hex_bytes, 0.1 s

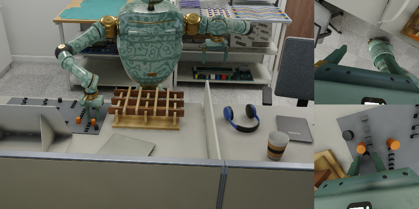R -318 970 1458, -1 100 1, -100 -1 8, 38. L 324 774 1733, 0 100 0, -99 0 -13, 110. Base. Camera 1007, 1 52 85, 100 -1 0

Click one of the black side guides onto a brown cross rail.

800800800800800800A7E800800800800800800000800800800
